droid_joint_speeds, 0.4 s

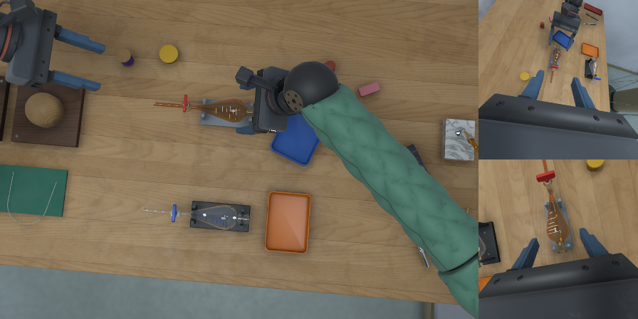R joints 96 15 -98 72 119 -65 129, 904 146 77, -9 49 -87, 98 18 0, 80. L joints 106 60 -98 81 142 -73 -60, 869 393 253, 10 -77 -63, -98 -19 8, 54. Torso joints 502. Camera 710 105 971, 10 3 -99, 26 -97 0

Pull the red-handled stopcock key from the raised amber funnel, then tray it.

[-0.06, -0.07, -0.06, -0.04, -0.01, 0.10, -0.01, 0.43, 0.00, 0.00, 0.00, 0.01, 0.00, 0.00, 0.00, 0.51, 0.002]
